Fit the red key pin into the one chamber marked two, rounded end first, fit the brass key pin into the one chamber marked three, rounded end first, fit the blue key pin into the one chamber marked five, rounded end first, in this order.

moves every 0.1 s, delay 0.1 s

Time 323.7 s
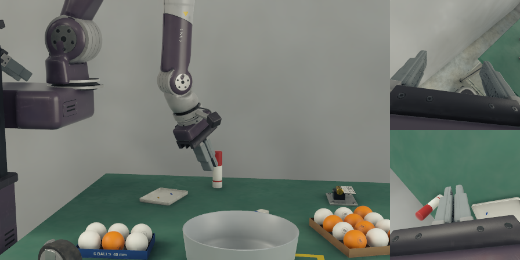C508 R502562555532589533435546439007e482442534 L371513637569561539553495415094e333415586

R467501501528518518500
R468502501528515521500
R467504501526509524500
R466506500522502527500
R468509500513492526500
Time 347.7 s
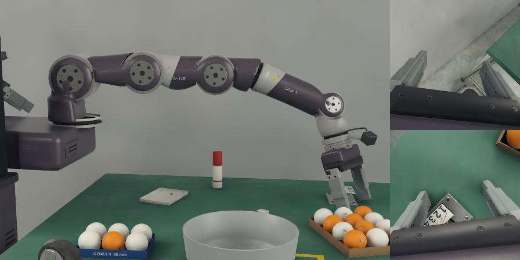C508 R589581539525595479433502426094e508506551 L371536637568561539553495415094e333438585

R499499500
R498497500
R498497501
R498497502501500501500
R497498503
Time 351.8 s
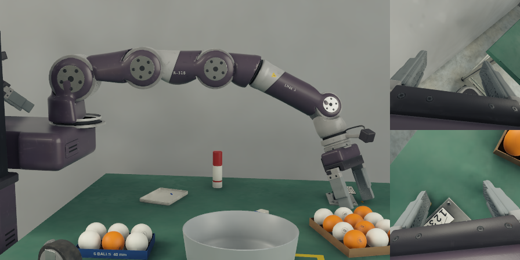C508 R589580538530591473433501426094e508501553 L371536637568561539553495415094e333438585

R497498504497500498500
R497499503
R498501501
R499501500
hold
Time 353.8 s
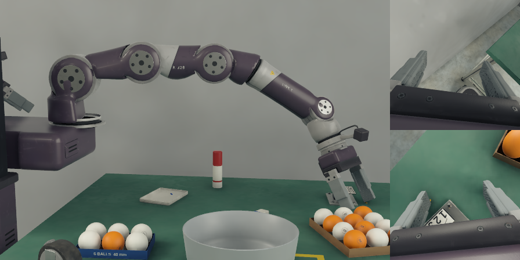C508 R591581537537587467433500426094e507499554 L371536637568561539553495415094e333438585

R499497500
R498495501
R498494501
hold
hold
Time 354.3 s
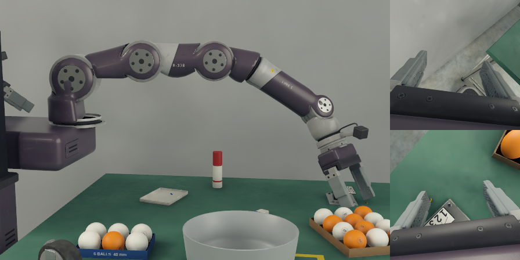C508 R590579537536587467433500426094e507498554 L371536637568561539553495415094e333438585

hold
R499489501502503499500
R500480503505508497460
R502476505511516494460
R503478507515523493460
R504481508518527492460
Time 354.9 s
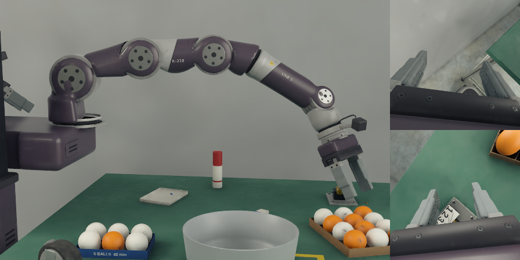C508 R591572539536588470421512440051e506493554 L371536637568561539553495415094e333438585

R503487508519528492474
R504489507519529492500
R504491507520529492500
R504492507520529493500
R504493507520529494500
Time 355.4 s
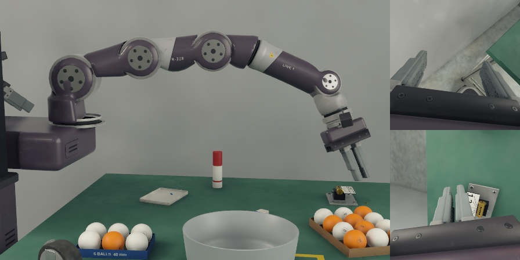C508 R594566543537591483407537496010e506492552 L371536637568561539553495415094e333438585

R505495506520529494500
R505497505520529494500
R504498504520529495500
R503500504520529496500
R503501503521529497500
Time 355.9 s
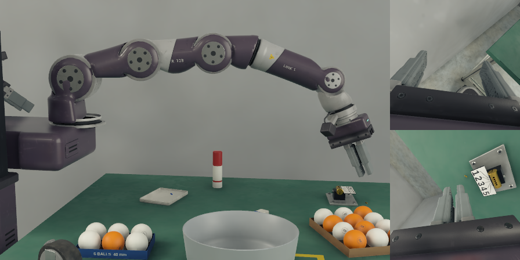C508 R597564546540592495426535558010e507494550 L371536637568561539553495415094e333438585

R503503503521528497500
R503505503520526497500
R502507502518524498500
R501509502515519499500
R500511501512515499500
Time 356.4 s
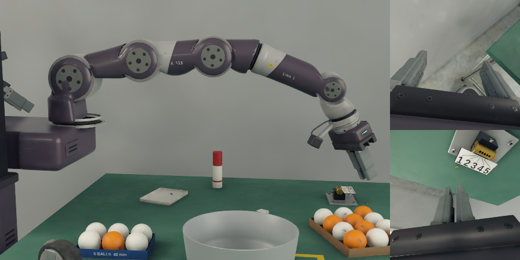C508 R599568547544589507466509594010e507497547 L371536637568561539553495415094e333438585

R500512501508510499500
R499511500504505499500
R499507500
hold
R499499500500500500500
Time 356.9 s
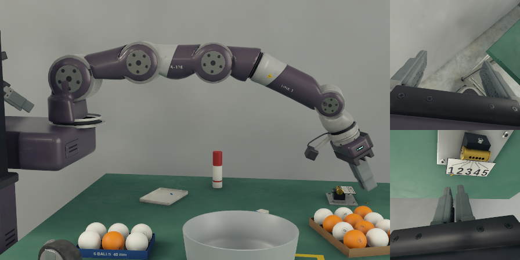C508 R599573548546588510478500598010e507499546 L371536637568561539553495415094e333438585

hold
hold
R500503500
R501508500
R501510501
R501508501
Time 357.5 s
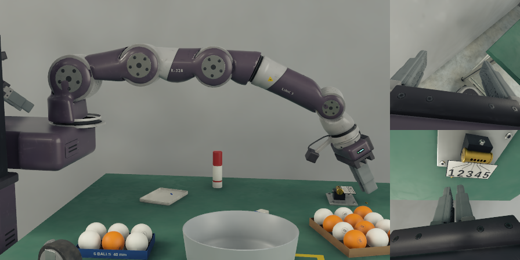C508 R600576548546588510478500598010e508503546 L371536637568561539553495415094e333438585

R500507500
R499506500
R499503500
R499502500
hold
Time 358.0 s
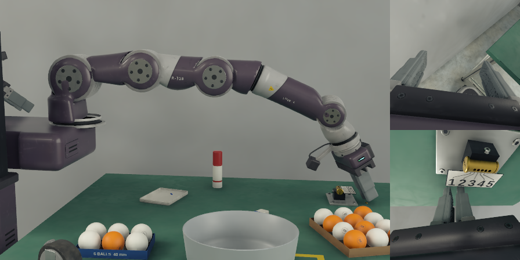C508 R600579548546588510478500598010e508507546 L371536637568561539553495415094e333438585

hold
hold
hold
R499499500
hold
R499500500
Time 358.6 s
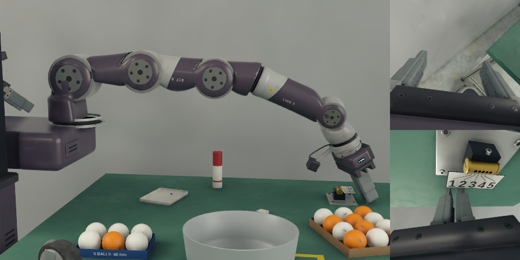C508 R600580548546588510478500598010e508508546 L371536637568561539553495415094e333438585

R499500500
R499501500
hold
R498500500
R499500500
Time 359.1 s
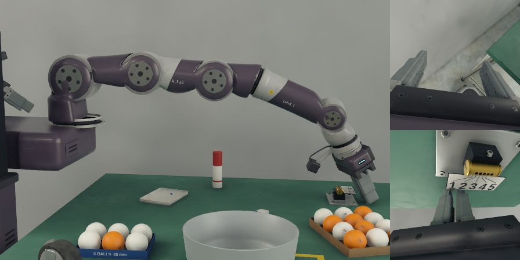C508 R600581548546588510478500598010e508508546 L371536637568561539553495415094e333438585

hold
R499501500
hold
R499499500
hold
hold
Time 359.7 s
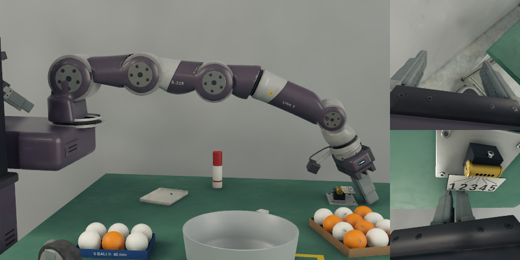C508 R601581548546588510478500598010e508510546 L371536637568561539553495415094e333438585

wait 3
R498499500
R498498500
hold
R498499499
hold
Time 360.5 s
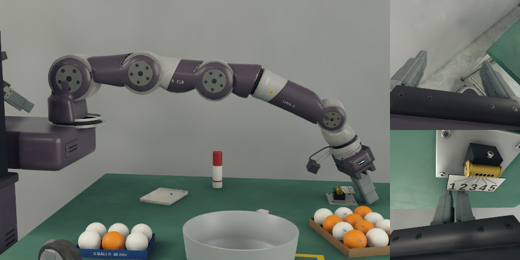C508 R600581548546588510478500598010e508509546 L371536637568561539553495415094e333438585

hold
hold
R499499500500500500503
R499499500500500500503
R499499500500500500495
hold
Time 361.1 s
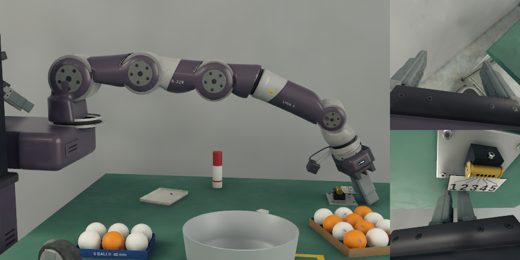C508 R600581547546588510478500598006e508509546 L371536637568561539553495415094e333438585

hold
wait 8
R499497501
R499494501
R499492500
R499491500
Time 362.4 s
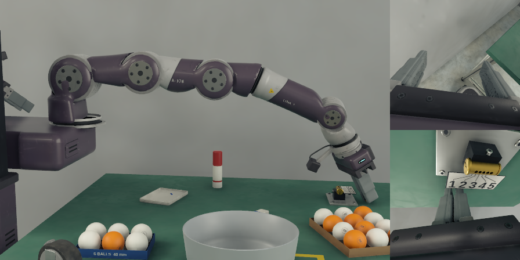C508 R600579548546588510478500598006e508507546 L371536637568561539553495415094e333438585

R499491500
R499493500
R498496500
hold
hold
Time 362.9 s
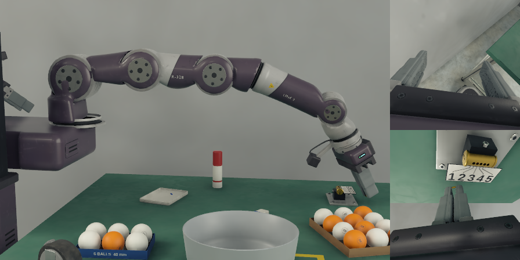C508 R600577548546588510478500598006e508505546 L371536637568561539553495415094e333438585

hold
R496491502498496501500
R492483505496492501500
R486481510494485502500
R480484513491479503500
R478488515490477504500
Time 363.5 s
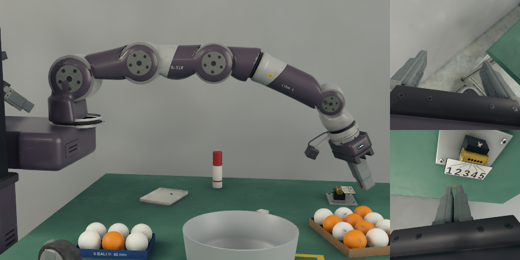C508 R597571550542590511463506593006e506494548 L371536637568561539553495415094e333438585

R478492516490476504500
R478495515491475504500
R478495515491475504500
R478496515492475504500
R477498514492475504500
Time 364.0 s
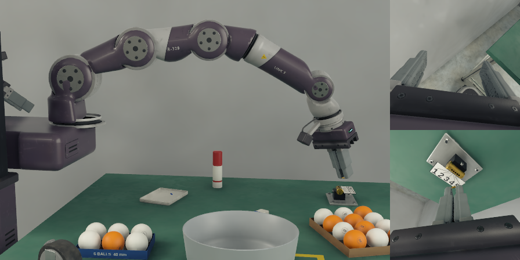C508 R586568558532594512426517565006e504484552 L371536637568561539553495415094e333438585

R477498513493475504500
R478498514493475504500
R478499513493475504500
R477500513494475503500
R477501513495475503500
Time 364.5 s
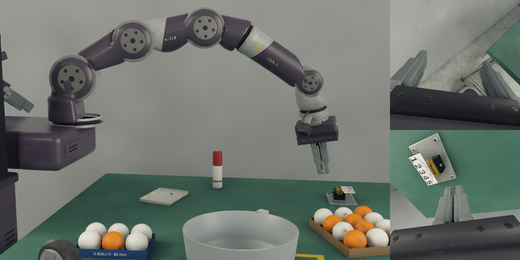C508 R574568565520597511404517522006e501478556 L371536637568562539553495415094e333438585

R478501512495475504500
R478501511495475504500
R477503511496475504500
R478503511497474504500
R478504511497474504500
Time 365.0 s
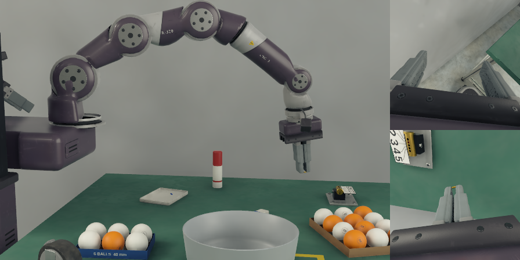C508 R562569572509599510404511474006e499475560 L371536637568562539553495415094e333438585

R478505510497475504500
R478506510498475504500
R478508510498474504500
R479510509498475504500
R481513508499478503500
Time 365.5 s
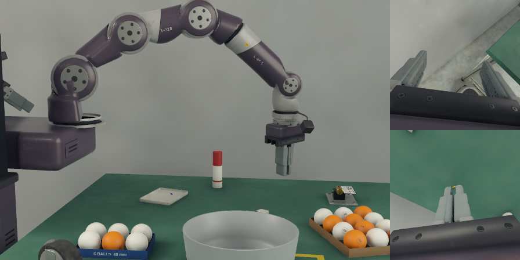C508 R551573577498600507427503432006e497474564 L371536637568561539553495415094e333438585

R484515507500482503500
R490514504500488502500
R495512502500494501500
R498507500
hold
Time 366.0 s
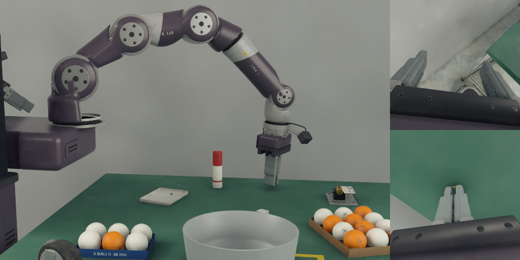C508 R545580580492600505445500416006e498478566 L371536637568562539553495415094e333438585

hold
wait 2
R499499500
R499500500
R499501500
R499501500
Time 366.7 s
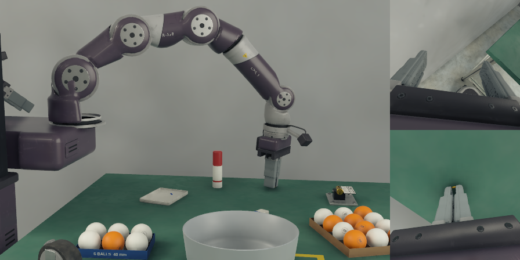C508 R545581580493600505445500417006e498478566 L371536637568561539553495415094e333438585

hold
R499500500
R499501499
hold
R499500500
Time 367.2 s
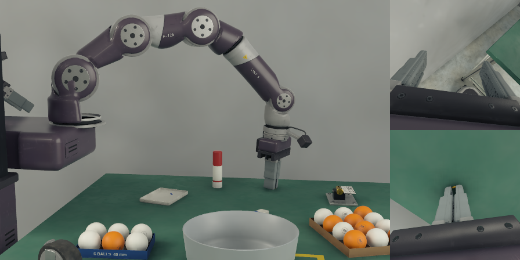C508 R545582580493600505445500417006e499479566 L371536637568561539553495415094e333438585

R499500500
R499501500
R499499500
hold
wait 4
R499499500500500500504
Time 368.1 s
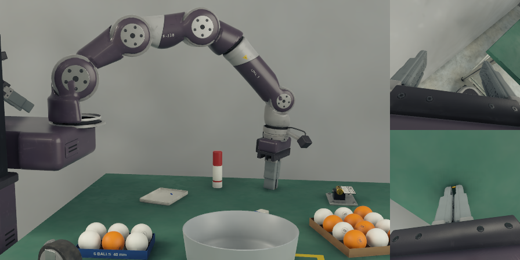C508 R545582580493600505445500417006e499479566 L371536637568561539553495415094e333438585

hold
R499499499
hold
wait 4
R499495500503503501500
R500491501506508503503
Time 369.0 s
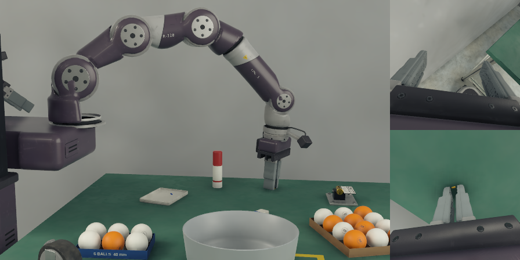C508 R545581580492599507443501418010e499479566 L371536637568562539553495415094e333438585

R500490501510514506503
R500491500515520507494
R502492501518525507500
R502492501519528507500
R502494501519529507500
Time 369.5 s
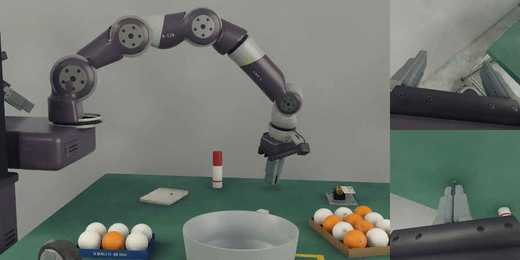C508 R546578581488593536416510447005e500479556 L371536637568561539553495415094e333438585

R502495500518529506500
R502496500518530505500
R502496499517530504500
R503497499516531503500
R502498499515531503500
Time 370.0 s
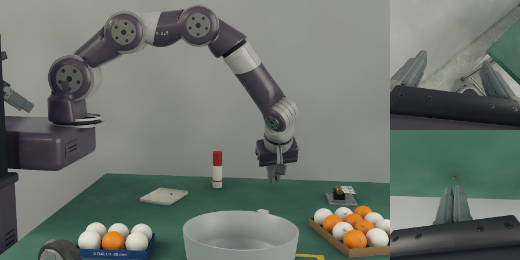C508 R548576581509577564401510503005e498478547 L371536637568561539553495415094e333438585

R501499498512528503500
R501501498510525502500
R501502498508520502500
R501503498505516502500
R501503499503511501500
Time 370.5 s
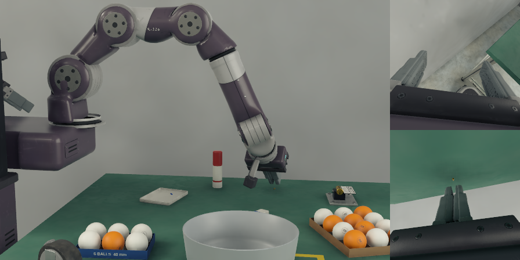C508 R549577580534567566411502545005e495478544 L371536637568561539553495415094e333438585

R499503500502507501500
R499502500
R499500500500501500500
hold
hold
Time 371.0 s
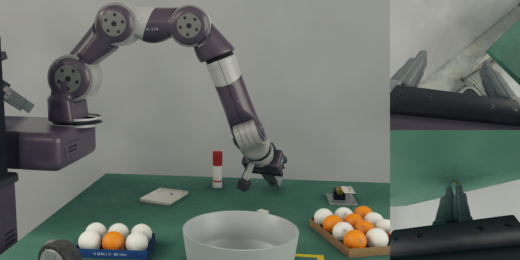C508 R549578580538566565414500551005e494479545 L371536637568561539553495415094e333438585

hold
R499500501
R499501502
R499501502
R499501501
R499501500
R499501500
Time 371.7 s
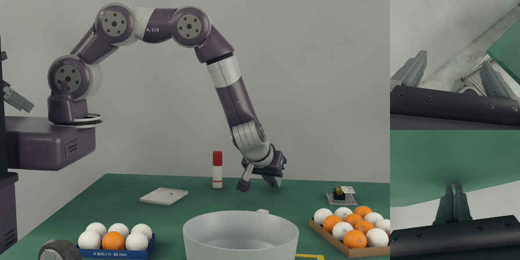C508 R549579580538566565414500550005e495480545 L371536637568561539553495415094e333438585

hold
R499501500
hold
R499500500
R499501500
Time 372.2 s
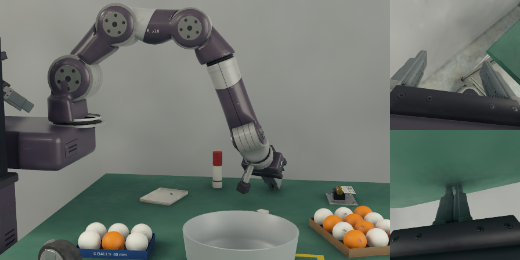C508 R549580580538566565414500550005e495480545 L371536637568561539553495415094e333438585

hold
R499499500
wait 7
R499500500
hold
hold
R499499500
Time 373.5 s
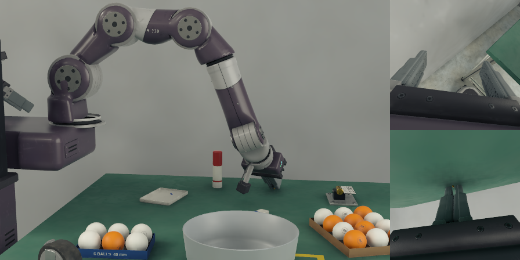C508 R549580580538566565414500550005e495480545 L371536637568562539553495415094e333438585

R499499499
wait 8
R499500500
hold
hold
R499500500500500500504
R499500500500500500503
hold
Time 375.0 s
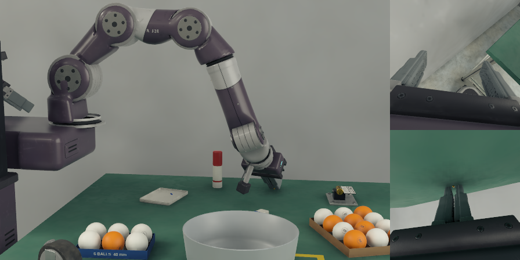C508 R549580580538566565414500550009e495480545 L371536637568561539553495415094e333438585

R499500500500500500497
hold
hold
R500500500500500500497
hold
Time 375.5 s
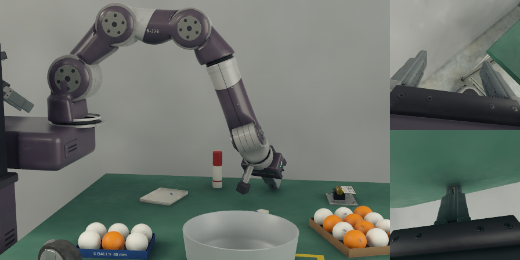C508 R549580580538565565414500550001e495481545 L371536637568561539553495415094e333438585

hold
R499498500
R499496500
R499493500500500500509
R499490500
R499492500
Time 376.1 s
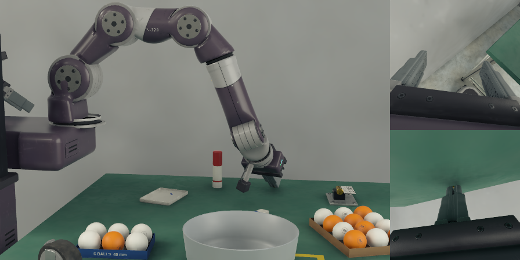C508 R549578580538566565414500550002e494479545 L371536637568561539553495415094e333438585

hold
hold
hold
R502490499497497498500
R504481497495492497500
R507480494491486496500
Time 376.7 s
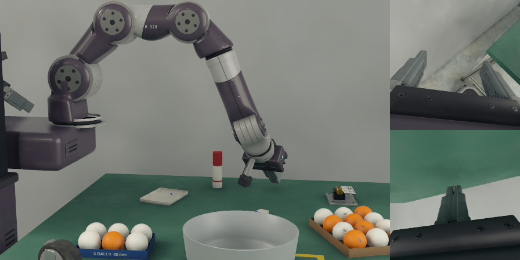C508 R550573579536567565411503546002e493475545 L371536637568561539553495415094e333438585

R510484492488482495500
R511488491486480495500
R511491490486479494500
R511493490486479493500
R510494490486480493500
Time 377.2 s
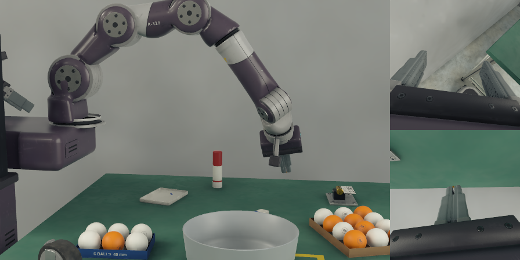C508 R556568574521579558402520508002e495473545 L371536637568561539553495415094e333438585

R510495491485480493500
R510497491485480493500
R510498490485480493500
R510498490486480493500
R510499489486481492500
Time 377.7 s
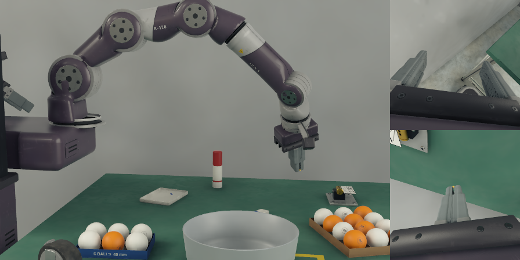C508 R562566569512590542411529465002e498474548 L371536637568561539553495415094e333438585

R510500489486481492500
R510500490485481492500
R511500489485481491500
R511500488485481491500
R511501489485481491500
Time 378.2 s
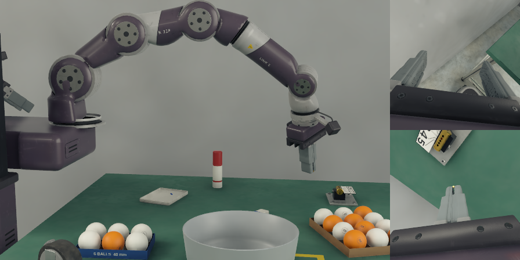C508 R568567563515596522435526429002e499476551 L371536637568561539553495415094e333438585

R511502488485481491500
R511502488485481491500
R512503488485482491500
R512504488485483491500
R510505489486484491500
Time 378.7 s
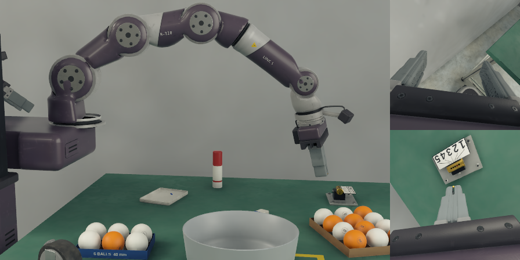C508 R575569557526596503467512406002e500478554 L371536637568561539553495415094e333438585

R509506490488486492500
R506506493491491494500
R503506496495495496500
R501504498497497498500
hold
